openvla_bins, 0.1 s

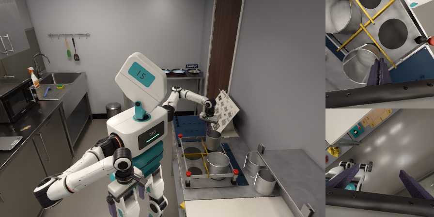R -136 401 810, 1 88 47, -66 36 -66, 128. L 334 193 1498, 1 88 47, -89 -21 41, 4. Base. Camera 1046, -1 -88 -47

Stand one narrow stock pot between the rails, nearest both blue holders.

128 128 128 128 128 128 255 128 137 133 128 128 128 0 128 128 128
